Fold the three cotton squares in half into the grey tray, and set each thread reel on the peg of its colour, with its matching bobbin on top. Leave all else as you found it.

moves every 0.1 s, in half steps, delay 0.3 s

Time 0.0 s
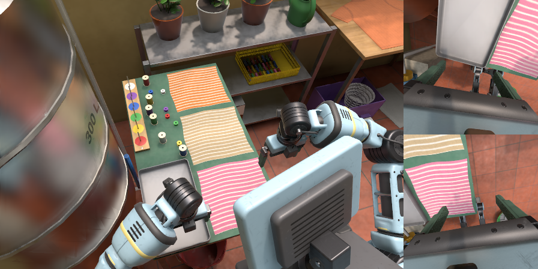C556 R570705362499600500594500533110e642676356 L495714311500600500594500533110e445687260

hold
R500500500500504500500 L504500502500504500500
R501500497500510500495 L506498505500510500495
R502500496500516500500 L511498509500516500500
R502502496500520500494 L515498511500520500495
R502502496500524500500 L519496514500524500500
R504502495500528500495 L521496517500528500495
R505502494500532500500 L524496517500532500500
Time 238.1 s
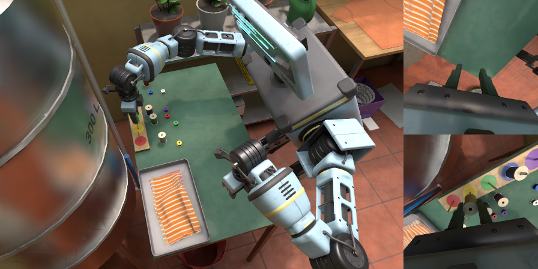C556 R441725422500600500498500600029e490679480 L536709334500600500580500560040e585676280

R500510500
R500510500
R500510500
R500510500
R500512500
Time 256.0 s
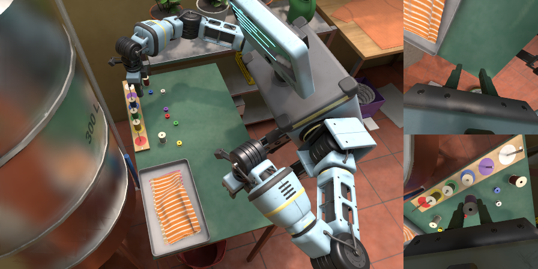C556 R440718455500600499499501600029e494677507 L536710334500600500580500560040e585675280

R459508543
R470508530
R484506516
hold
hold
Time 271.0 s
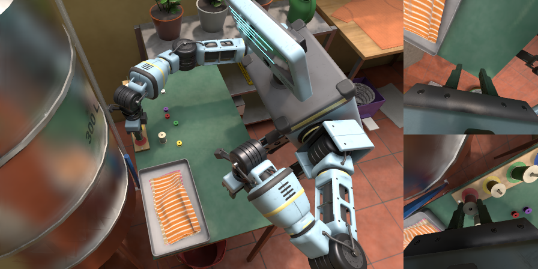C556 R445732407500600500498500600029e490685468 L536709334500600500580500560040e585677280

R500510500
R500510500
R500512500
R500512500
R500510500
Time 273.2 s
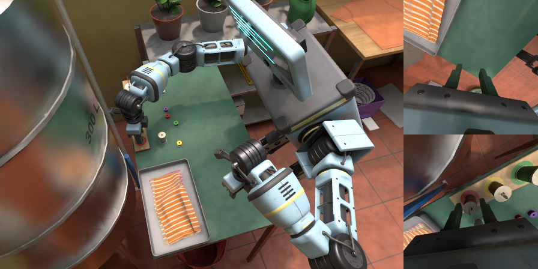C556 R445736407500600500499500600041e490687468 L536709334500600500580500560040e585677280

R500464500
hold
R500498500
hold
hold
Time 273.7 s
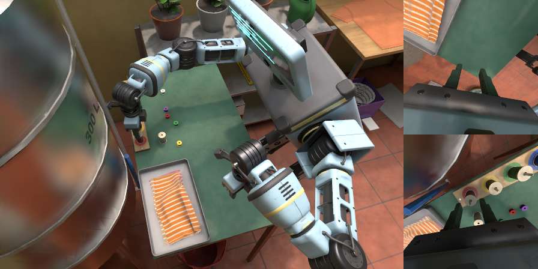C556 R445727407500600500499500600041e491682467 L536709334500600500580500560040e585677280

R514500500
R532500500
R551502504
R567504505
R574510505
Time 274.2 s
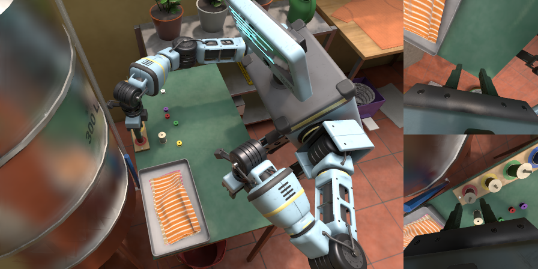C556 R448727407500600500498500600041e490682470 L536709334500600500580500560040e585677280

R574518505
R554530504
R528540502
R510546500
R503548501499498498500
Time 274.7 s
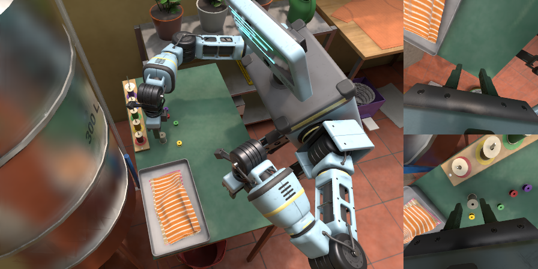C556 R466731408499600500498500600041e489685480 L536709334500600500580500560040e585677280

R501536502
hold
hold
hold
R500500500500500500497
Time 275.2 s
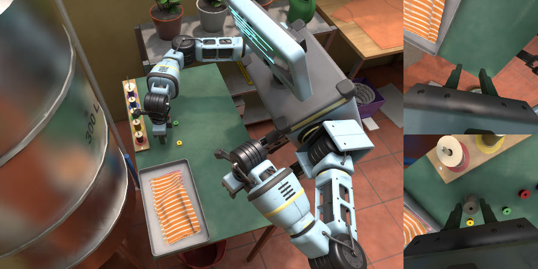C556 R468741408500600500498500600041e489691481 L536709335500600500580500560040e585677280

hold
R500500500500500500497
R500500500500500500497
R500500500500500500497
R500500500500500500497
R500500500500500500497
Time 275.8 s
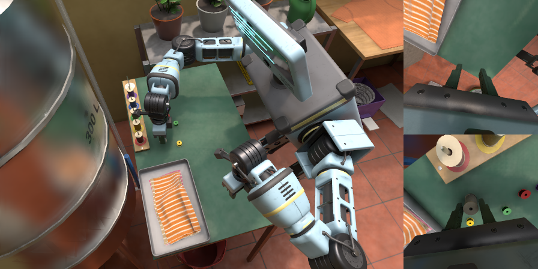C556 R468741408500600500498500600035e489691481 L536709334500600500580500560040e585677280

R500500500500500500497
R500500500500500500497
R500500500500500500497
hold
R500500500500500500497
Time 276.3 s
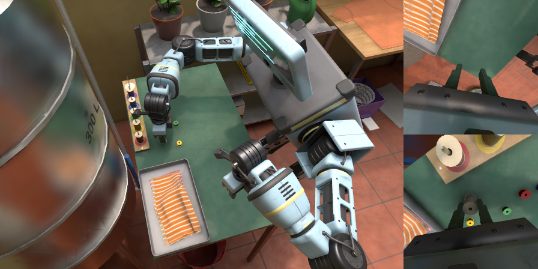C556 R468741408500600500498500600029e489691481 L536709334500600500580500560040e585677280

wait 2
R497484499
R497468499
R500456500
R499450503
R494444509
R490444517
R479444536
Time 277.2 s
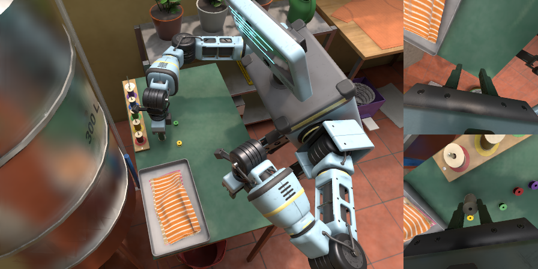C556 R467732408500600500498500600029e489686481 L536709334500600500580500560040e585677280

R467450554
R463468562502502499500
R462484565
R463494562
R463496562e508494543
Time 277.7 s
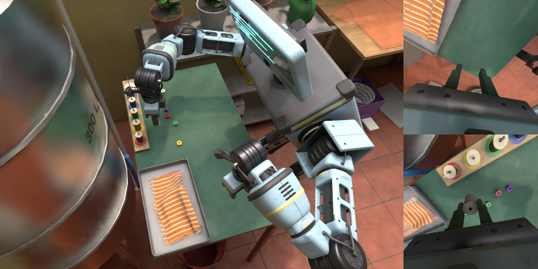C556 R461718419500600500498500600029e490680488 L536709335500600500580500560040e585677280

R462498565
R462498565
R462502568
R460500569
R462500568
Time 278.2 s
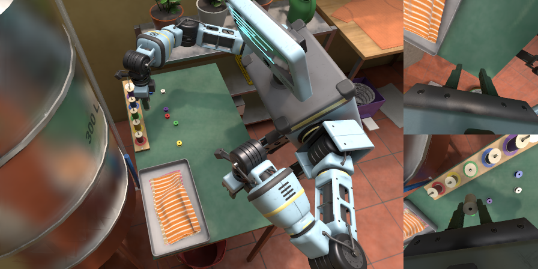C556 R450717437500600500498500600029e492680499 L536709334500600500580500560040e585677280

R462500568
R460500569
R458498570
R459498567
R460500569
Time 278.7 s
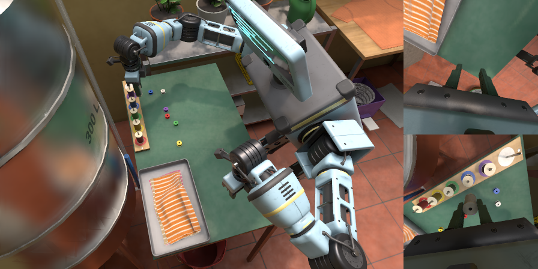C556 R440717456500600500499500600029e494680507 L536709334500600500580500560040e585677280

R462500568
R463500562
R469502553501500502500
R473504545
R479506536
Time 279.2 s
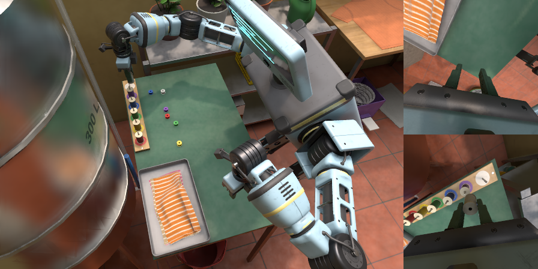C556 R429717475501600500498500600029e494680509 L536709335500600500580500560040e585677280

R484506526
R490504514
hold
hold
hold
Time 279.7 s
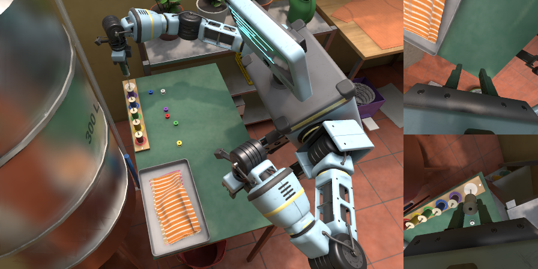C556 R423718483500600500498500600029e494680508 L536709335500600500580500560040e585677280

R502502499
R502504499
R502506499
R500508500
R500510500
R500512500
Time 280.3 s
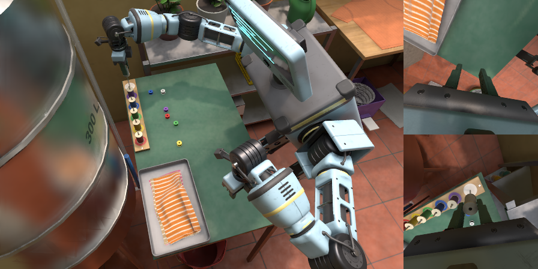C556 R424719483500600501499499600029e494680509 L536709334500600500580500560040e585677280

R500512500
R500510500
R500510500
R500510500
R500512500
